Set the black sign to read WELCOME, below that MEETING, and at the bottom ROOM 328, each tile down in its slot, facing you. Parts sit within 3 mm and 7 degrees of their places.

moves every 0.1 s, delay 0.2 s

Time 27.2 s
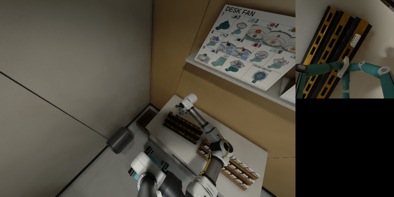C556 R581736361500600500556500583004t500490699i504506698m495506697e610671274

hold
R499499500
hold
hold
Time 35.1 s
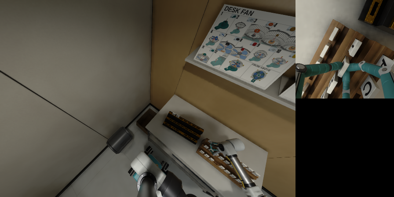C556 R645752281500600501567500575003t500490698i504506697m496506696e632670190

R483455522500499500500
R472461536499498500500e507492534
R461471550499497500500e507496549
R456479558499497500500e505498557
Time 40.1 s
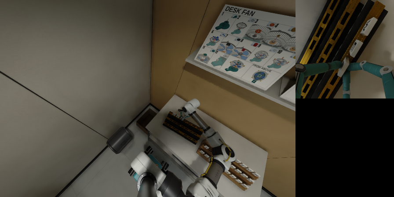C556 R590745355497600500555502583009t500487698i506508697m494508697e615675267

R504470494t500484501i518507502m482507502e507484497
R512468487500501499500e512484489
R525473474500502499500i507503500m492503501e521487473
R536478463500503498500i503501500
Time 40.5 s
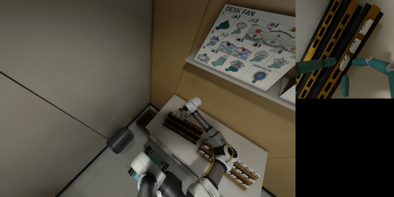C556 R592736353498600500555501583044t500470699i524514700m476514699e618671265

R544484453500503499500
R548488449500503499500
R549493448500503499500
R550495448500504500500
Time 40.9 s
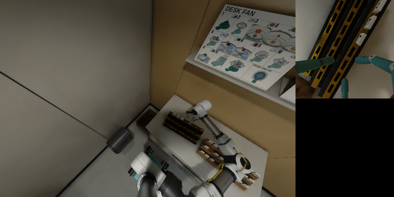C556 R604730340499600500558500581049t500469699i527515699m473516699e625668254

R549497449499504500500e518494443
R549497449499503500500
R549497449499503500500
R550498449499503500500
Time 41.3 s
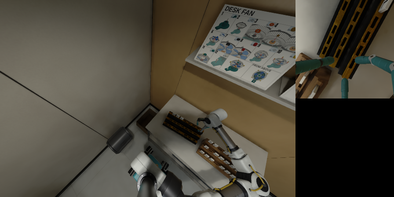C556 R622728322500600501562500579049t500469699i527515699m473516699e633667233

R550501449500504500500
R548505450
R543509454500503499500
R536512462499503499500e498499465
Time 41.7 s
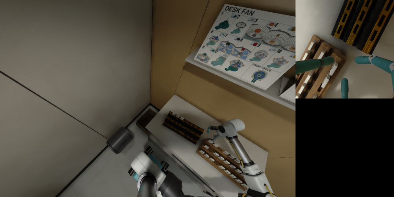C556 R641728304499600501565500576049t500469699i527515699m473516699e636665214

R524516474
R514516485
R505511494
hold
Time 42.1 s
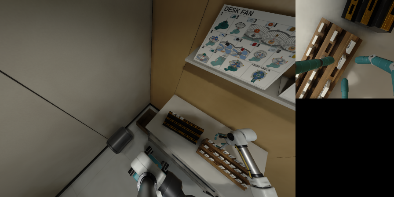C556 R653734291500600500567500574049t500469699i527515699m473516700e635666202

R499500500
hold
hold
R497507500t500505500i495497500m505497500
R496515500t500511500i490494500m510494500
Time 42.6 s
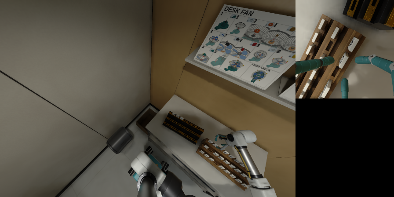C556 R654736290500600500567500574049t500469699i527515699m473516699e635666200

R496520500t500511500i490494500m510494500
R498518500t500511500i490494500m510494500
R498514500t500511500i490494500m510494500
R498508500t500503499i495497498m505497498
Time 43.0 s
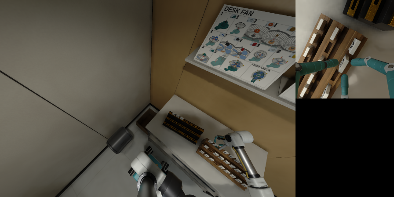C556 R653742290500600500567500574027t500480699i517510699m483510700e634668200

Rt500513495i483491493m517490493
Rt500523490i472483485m528483485
Rt500530487i466479481m534479481
Ri471480483m530480483
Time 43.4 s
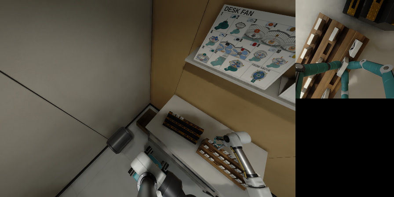C556 R653745290500600500567500574006t500487698i506505697m494505697e634670200

Ri470481483m529480483
Rm530481483
hold
R499494500
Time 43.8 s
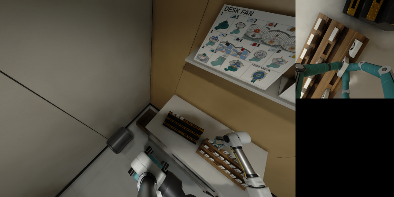C556 R653745290500600500567500574003t500489697i503505696m496505696e634670200

R499486500m530480482
R498474501
R496461502
R490455508500499500500
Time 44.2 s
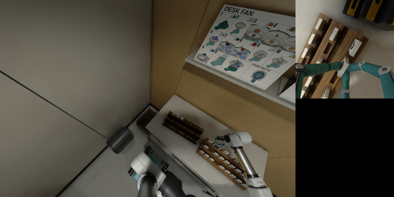C556 R653742290500600500567500574003t500489697i503505696m496505696e634669200

R482458517e503486514
R471467530500498500500e503489527
R461477541500497500500e502493538
R454486549500496500500e500499546
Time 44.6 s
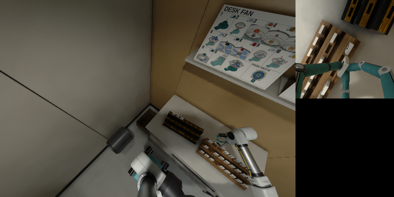C556 R650728294500600501566500575003t500489697i503505696m496505696e635665203

R451494552500497500500e497503551
R450500552500497500500e494505553
R450503552500497500500e491506553
R450506552500496500500e489504552
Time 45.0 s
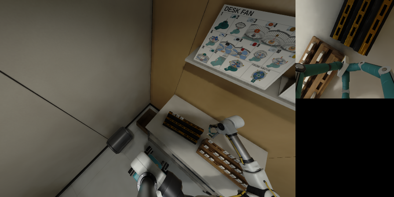C556 R634724311500600500563500577003t500489697i503505696m496505696e635664218

R450508552501496500500
R451510551501497500500
R452513550501497500500
R455517546500497500500
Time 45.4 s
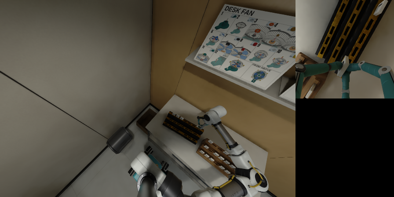C556 R617726330500600500560500580003t500489697i503505696m496505696e632665238

R461521540500497500500
R471522529
R483521517501499500500
R492516507
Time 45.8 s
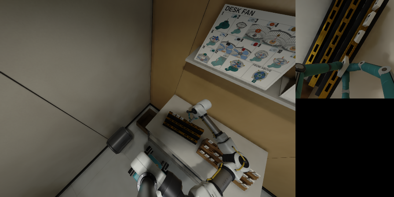C556 R602733346500600499557501582003t500489697i503505696m496505696e624668256

hold
R498502500
hold
hold
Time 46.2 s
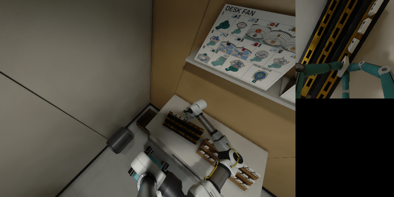C556 R600738349500600500556500583003t500489697i503505696m496505696e621672260

R498500500500499499500
R497502500499498499500
R497504501499497500500
R497505501
R498505500
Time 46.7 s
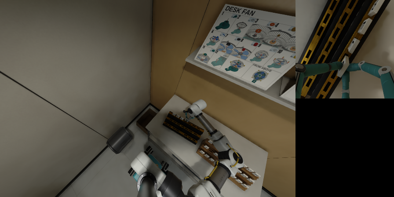C556 R599739349500600500555500583003t500489697i503505696m496505696e621672260

R498505499
R499505499
R499505500
R499505500
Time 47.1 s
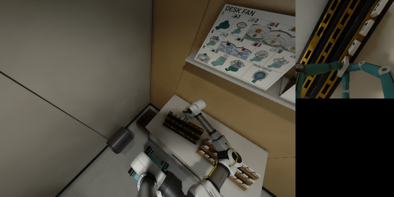C556 R599741349500600499554501584003t500489697i503505696m496505696e620673260

R498504500
R498504500e500499500
R498504500
R499503500
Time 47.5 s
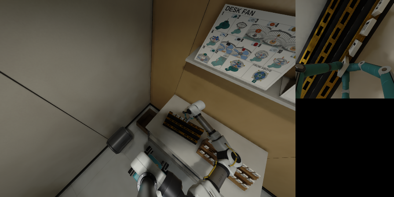C556 R599743349500600499554501584003t500489697i503505696m496505696e620674260

R499502500
hold
hold
Rt500521492i478485488m523485488
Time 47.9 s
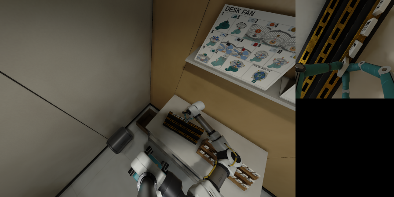C556 R599745349500600499554501584003t500489697i503505696m496505696e620674260

R498498500t500507498i492495497m508495497
Rt500499500i501500500m499500500
Rt500499500i501501500m499500500
Rt500499500i501501500m499501500
R499497500t500499500i502501500m499501500
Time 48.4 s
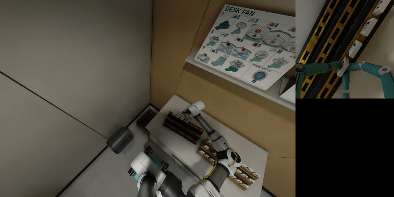C556 R599745349500600499554501584007t500487698i505506697m494506697e620674260

R499487499t500494500i507503500m493503500
R500477498t500485501i515506501m486506501
R504470493t500483501i518508502m482508502
R511469485t500489501i514506502m486506502
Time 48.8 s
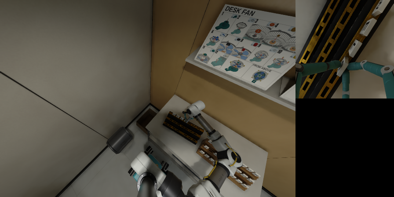C556 R599742349500600499554501584015t500483698i509508697m490508697e620674260

R524474470500501500500i508503501m492504501
R536481457501502500500t500500501i504501501
R544489448500503500500e526494444
R547494444500502500500m499500500e524494439
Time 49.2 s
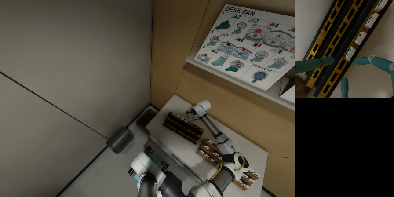C556 R605733342500600500554500584048t500469699i526515699m474515699e624669255

R548497444500502500500
R547499443500502500500
R547500443499502500500
R547501443499502500500
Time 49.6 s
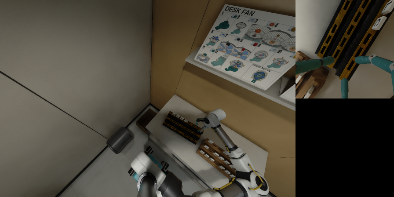C556 R622731323500600501557499582049t500469700i527515700m473515699e633667234

R548501444499502500500
R548501444499503500500e502492446
R547501444
R547501444500502499500
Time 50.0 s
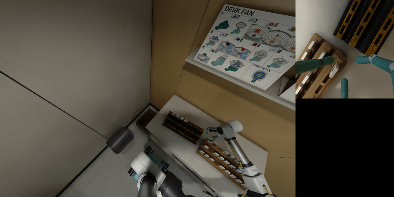C556 R640731302499600501559500581049t500469700i527515700m473515699e635667213

R547501443500502499500
R548501443500503499500
R548501443
R548501444499502500500
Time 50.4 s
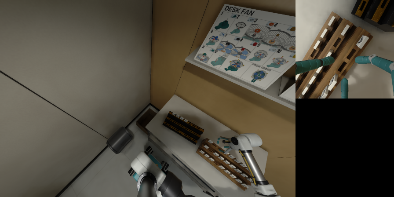C556 R657732282500600501561500579049t500469700i527515700m473515699e634664194

R548501444499502500500e492493471
R548501444500503500500e492493474
R547501443e492493476
R547503443500502499500
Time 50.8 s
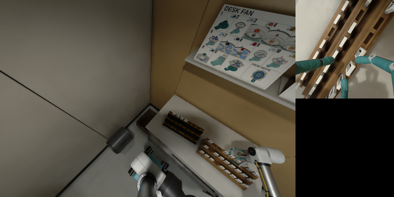C556 R675733262499600500563500577049t500469700i527515700m473515699e631662182

R547506444499502499500
R546510446499502499500
R541516452500502499500
R533521459500502499500
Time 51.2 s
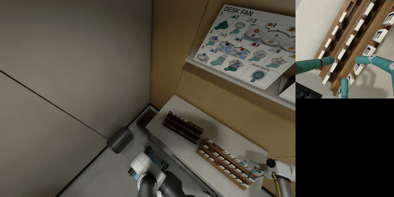C556 R692736241499600500566500576049t500469700i527515700m473515699e629661175

R521523473
R510521485
R503513495
hold
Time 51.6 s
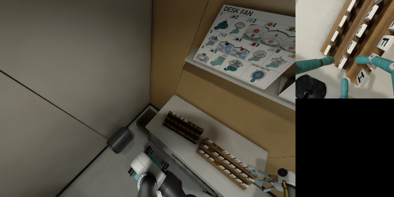C556 R704744228499600501567500574049t500469700i527515700m473515699e628662174

hold
hold
hold
hold
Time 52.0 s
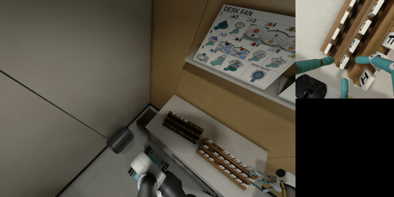C556 R704746227500600500567500574049t500469700i527515700m473515699e628663175

hold
hold
R498497500
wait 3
R498507501t500503500i497499500m502499500
R498515502t500509500i492496500m507496500
